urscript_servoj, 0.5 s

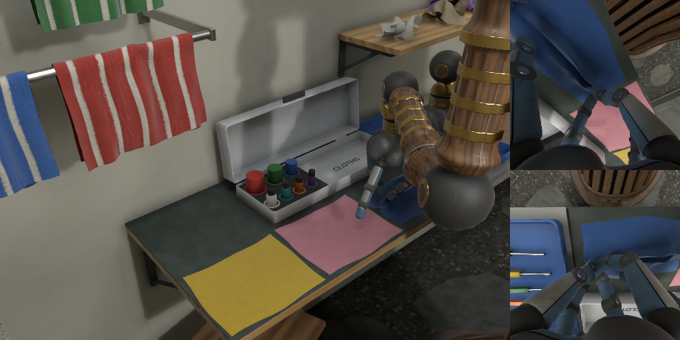R joints -11 -17 -6 114 -2 -97 -28, 388 -134 834, 0 0 -100, 71 70 0, 0, tips 0 -6 182, 13 0 171, 1 7 182, -11 2 173. L joints -63 -15 24 111 6 -97 51, 380 55 831, 0 1 -100, -98 -19 0, 0, tips 0 8 178, 131 0 169, 0 -8 178, -132 0 169. Torso joints 568. Base. Camera -261 929 1541, 70 -50 -52, -60 -80 -5
servoj([-0.1957, -0.2988, -0.1026, 1.9950, -0.0277, -1.6923, -0.4903]) # right
rq_move(255) # right
set_thumb([0.000, -0.006, 0.182]) # right
set_index([0.013, 0.000, 0.171]) # right
set_middle([0.001, 0.007, 0.182]) # right
set_ring([-0.011, 0.002, 0.173]) # right
servoj([-1.0994, -0.2612, 0.4201, 1.9357, 0.1001, -1.6970, 0.8968]) # left
rq_move(255) # left
set_thumb([0.000, 0.008, 0.178]) # left
set_index([0.131, 0.000, 0.169]) # left
set_middle([0.000, -0.008, 0.178]) # left
set_ring([-0.132, 0.000, 0.169]) # left
set_torso([0.568])
set_base([0.000, 0.000, 0.0000])

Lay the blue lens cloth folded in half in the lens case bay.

set_thumb([0.000, 0.021, 0.166]) # right
set_index([0.003, 0.000, 0.165]) # right
set_middle([0.000, -0.030, 0.158]) # right
set_ring([0.005, 0.000, 0.162]) # right
servoj([-1.0975, -0.2654, 0.4140, 1.9353, 0.1001, -1.6927, 0.9007]) # left
set_thumb([0.000, 0.006, 0.177]) # left
set_index([0.131, 0.000, 0.170]) # left
set_middle([0.000, -0.005, 0.176]) # left
set_ring([-0.131, 0.000, 0.169]) # left
set_base([0.000, 0.000, -0.0001])
